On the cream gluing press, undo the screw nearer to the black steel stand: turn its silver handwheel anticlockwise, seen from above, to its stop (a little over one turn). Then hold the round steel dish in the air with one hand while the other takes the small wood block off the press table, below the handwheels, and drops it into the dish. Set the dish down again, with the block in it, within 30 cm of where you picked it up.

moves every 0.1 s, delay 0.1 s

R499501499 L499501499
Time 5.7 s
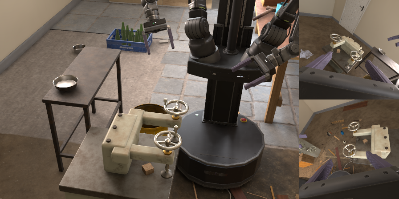C534 R515694641523572434403517485110e561623737 L601705593412544481469478593110e686614656

L496502499501501499500
R499501499 L490504500502503498493
L482508500503505497500
L473511502504506496484
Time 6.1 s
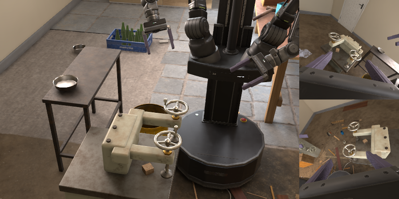C534 R515694641523572434403517485110e561623737 L597707593413547486473476593103e684614652

L464514504504506494500
L456516506503505492490
L452517508502504491500
L450518510501503491490
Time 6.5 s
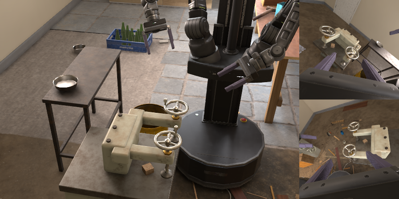C534 R515694641523572434403517485110e561623737 L578713596418557496478474594084e676616640

L450518510499502491500
L451517511498500491490
L452516512497497491500
L453515513495495491491
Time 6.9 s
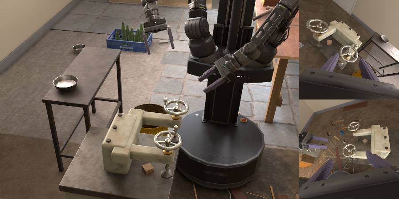C534 R515694641523572434403517485110e561623737 L556721601426568495475479595066e661618632

L455514513494493491500
L456513513494491492493e462506499
L462511512494491493500
L470509510494491493500
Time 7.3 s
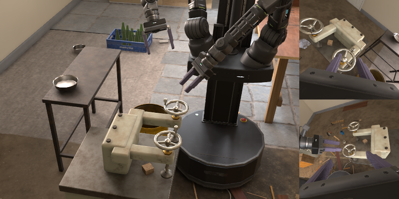C534 R515694641523572434403517485110e561623737 L537727608437575481463492592051e643621631

L478505508494491495500
L487503506495493497500
L494501502497495499500
L497501500
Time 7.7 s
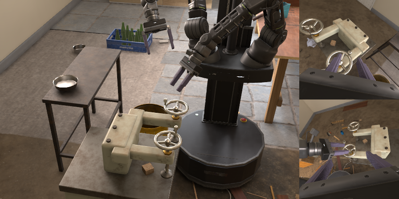C534 R515694641523572434403517485110e561623737 L530729611444577469452500588051e634623634

hold
hold
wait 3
L501501498
hold
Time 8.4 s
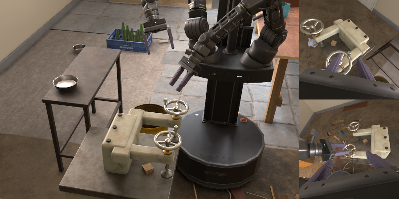C534 R515694641523572434403517485110e561623737 L530729611443577469452500588051e633623634

L500501498
hold
hold
L498504498
L495508497500500500497
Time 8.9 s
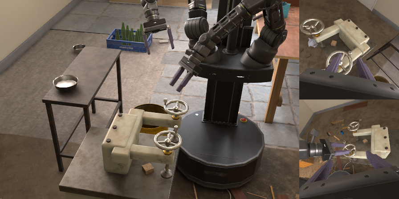C534 R515694641523572434403517485110e561623737 L530729610443577469453500588051e633624633

L491514495
L487519493
L484523491
L483525490500500500497
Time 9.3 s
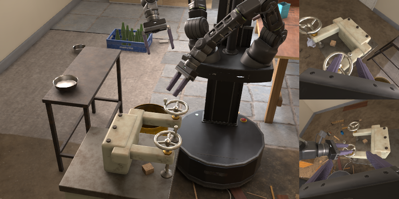C534 R515694641523572434403517485110e561623737 L525737608444577469452500588048e626630630

L484524491
L486521492500500501497
L490515493
L494509496500500500497
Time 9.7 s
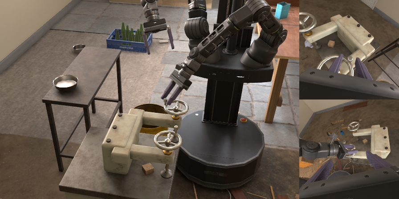C534 R515694641523572434403517485110e561623737 L518746605443577469452500588041e619638627

L497504498
L499501498500500500497
hold
L500501499500500501497
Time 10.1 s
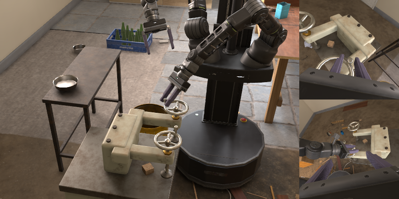C534 R515694641523572434403517485110e561623737 L518747604444577469452500588036e618638627

hold
L500501499500500500497
hold
L500500499501500500497
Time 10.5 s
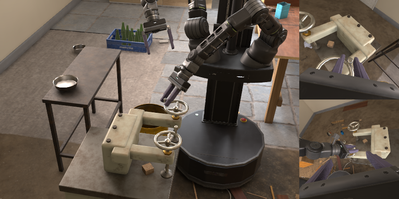C534 R515694641523572434403517485110e561623737 L518747604443576469452500588030e618639626

hold
L500501499500500500497
L500501499
L500501499500500500497
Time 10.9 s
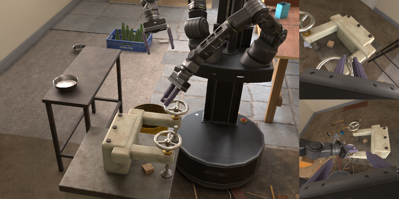C534 R515694641523572434403517485110e561623737 L518747604443576469452500588024e618638626

hold
L500501499500500500497
hold
L501501498500500500497
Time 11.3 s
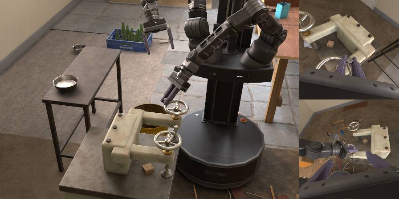C534 R515694641523572434403517485110e561623737 L517747604443576469453500588018e618639626

hold
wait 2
L500500495
L500500491
L500500485
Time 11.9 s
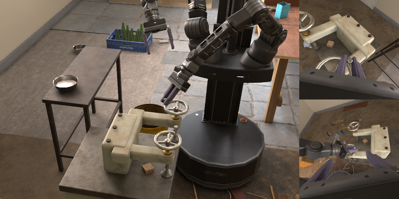C534 R515694641523572434403517485110e561623737 L517747604443577470453500588018e618639626

L502500480
L506500477
L511500474
L516500474
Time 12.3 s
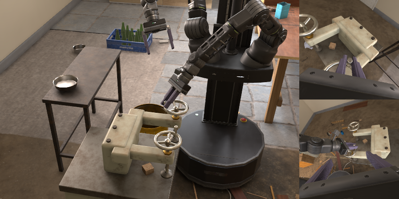C534 R515694641523572434403517485110e561623737 L518747596443576470453499588018e619639624

L520501476
L524501481
L527500486
L529501492
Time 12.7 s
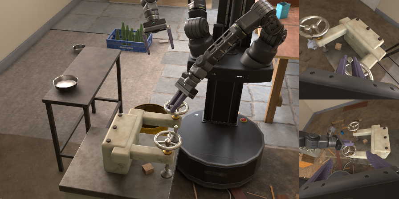C534 R515694641523572434403517485110e561623737 L529747588443576470453499588018e627638620

L530501498
L528501504
L526501509
L522501516
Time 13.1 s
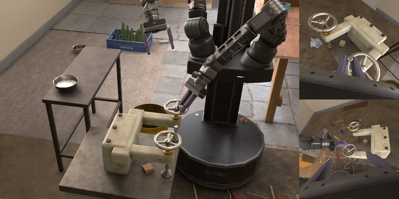C534 R515694641523572434403517485110e561623737 L539747590443576469453500588018e638636616

L519501521
L512501525
L506501529
L498501532
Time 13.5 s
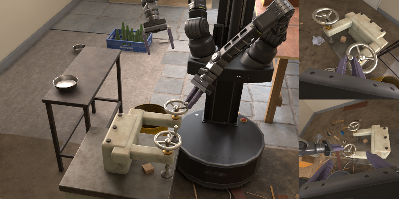C534 R515694640523572434403517485110e561623737 L546746598444576467450501587018e642634616

L490501534
L481501531
L475501527
R499502498 L473501519
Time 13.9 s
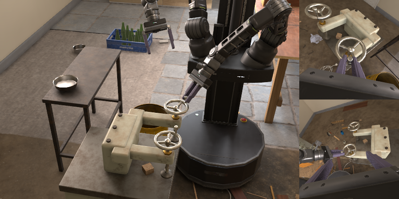C534 R515694641523572434403517485110e561623737 L542746611444576468452501587018e636634619

L473501514
L471501507
L470500503
R499501499 L471500496
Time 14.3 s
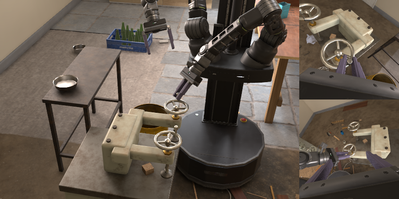C534 R515694641523572434403517485110e561623737 L530746615444577469452500588018e628636621

L472500490
L477500484
L481500479
L486500473
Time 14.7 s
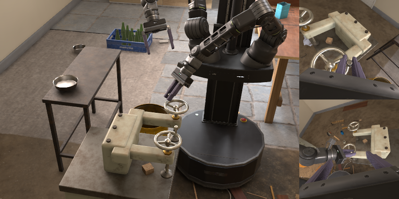C534 R515694641523572434403517485110e561623737 L519746610443577471453499588018e622639622

L492499468
L499500465
R501500499 L507500463
R502500498 L516500465e510495496
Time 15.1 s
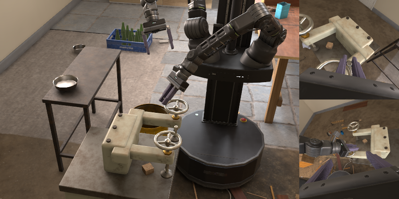C534 R514694641523572434403517485110e561623737 L516746600442576470453499588018e622642620

L520500470
L520501479
L518501485
L516501489
